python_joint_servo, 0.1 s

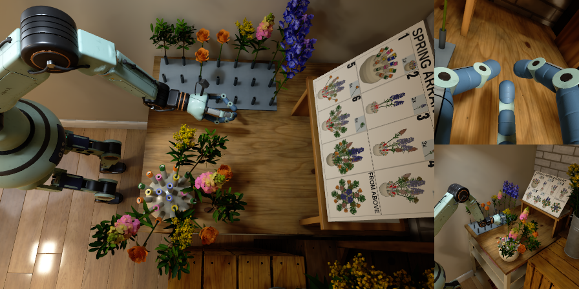R joints -12 38 109 24 -60 85, 670 68 123, 98 -14 -17, -16 -98 -11, 17, tips 0 -16 146, 14 9 146, -14 8 147. Torso joints 204. Base. Camera 589 -324 955, 4 32 -95, 100 1 4
arm.servo_j([-0.215, 0.663, 1.902, 0.412, -1.043, 1.488])
arm.gripper.move(0.017)
arm.move_thumb(0.000, -0.016, 0.146)
arm.move_index(0.014, 0.009, 0.146)
arm.move_middle(-0.014, 0.008, 0.147)
torso.move(0.204)
base.move(0.000, 0.000, 0.000)

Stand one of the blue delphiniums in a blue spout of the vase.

arm.servo_j([-0.197, 0.747, 1.751, 0.259, -0.968, 1.489])
arm.move_index(0.015, 0.010, 0.147)
arm.move_middle(-0.015, 0.009, 0.146)
